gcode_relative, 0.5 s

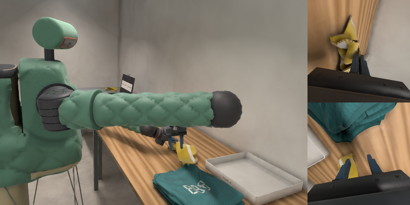R 658 -100 132, 10 -3 -99, -95 28 -11, 49. L 771 87 76, 89 -19 -42, 41 -9 91, 4. Base. Camera 29 -1081 644, 43 87 -23, 90 -43 5

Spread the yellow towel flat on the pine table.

T2 G91 G1 X-2.1 Y10.1 Z11.1 A0.3 B0.6 C0.8 S0.0
